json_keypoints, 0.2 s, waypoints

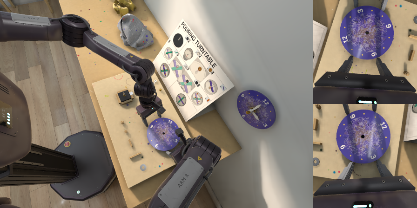R 565 -246 41, -8 33 -94, 97 22 -1, 70. L 528 -78 42, 7 -33 -94, -98 -22 0, 70. Base. Camera 390 -301 767, 24 36 -90, 91 -42 7
{"right": {"points": [575.0, -285.6, 153.7, 521.4, -255.9, 41.2, 609.1, -235.8, 40.6]}, "left": {"points": [519.6, -38.8, 154.4, 484.5, -88.3, 41.6, 572.3, -68.5, 41.5]}, "base": [0.0, 0.0, 0.000]}

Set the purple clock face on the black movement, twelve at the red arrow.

{"right": {"points": [573.2, -279.3, 152.0, 519.8, -249.2, 39.5, 607.6, -229.5, 39.1]}, "left": {"points": [520.3, -45.5, 152.7, 485.3, -95.0, 39.8, 573.1, -75.3, 39.8]}, "base": [-0.1, -0.1, 0.000]}
